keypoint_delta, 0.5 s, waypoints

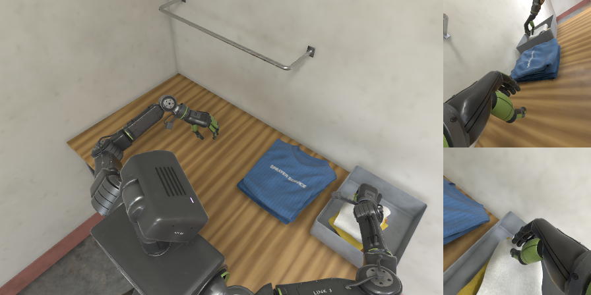R 509 996 586, 12 96 26, 52 -28 80, 10, tips 15 34 124, 21 59 125, 4 60 126, -13 60 122, -28 62 109. L -60 948 861, 28 96 -3, -95 28 10, 40, tips 15 -20 124, 21 -75 125, 4 -75 126, -13 -75 122, -27 -77 109. Base. Camera 1924, 0 76 65, 100 0 0

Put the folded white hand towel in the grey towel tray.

R500526501499502497504499504t500500500i500500500m500500500r500500500l500500500 L500500500496501500505498499t500500500i500500500m500500500r500500500l500500500 B500500500
